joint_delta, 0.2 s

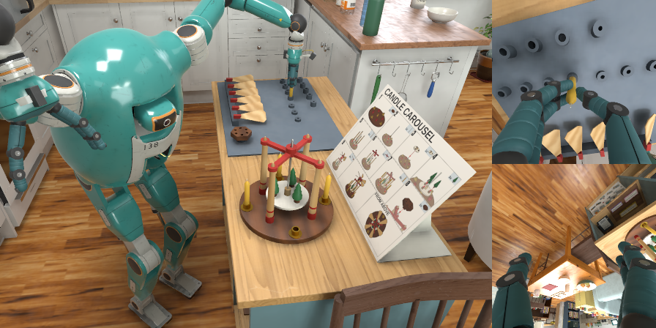R joints 97 127 -39 124 121 -93 -57, 334 -387 339, 34 0 -94, 0 100 0, 126, tips 0 -75 146, 12 74 147, -12 74 147. L joints 104 136 -108 103 -75 72 -79, 235 636 83, 0 -1 -100, 46 -89 1, 2, tips 0 10 145, 12 -9 146, -12 -10 146. Torso joints 428. Base. Camera 901 -633 728, -46 66 -60, 82 58 1

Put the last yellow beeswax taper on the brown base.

L496506529500506525500498t500492497i500507497m500507498 B500500500
